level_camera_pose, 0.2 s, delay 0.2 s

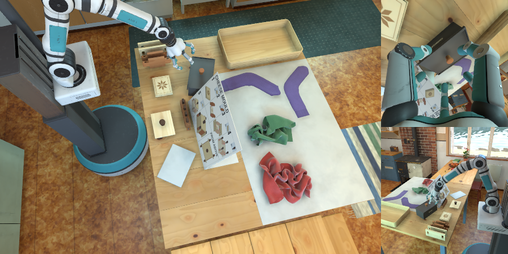R -17 1036 832, 41 91 7, 91 -40 -14, 92, tips 0 -54 147, 51 -16 146, 32 44 147, -32 44 147, -52 -17 147. Base. Camera 1252, 2 92 38, 100 -2 0
R496759458541591507591460486092t500500500i500500500m500500500r500500500l500500500 B500500500

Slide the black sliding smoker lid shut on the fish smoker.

R498755460543590510590458486092
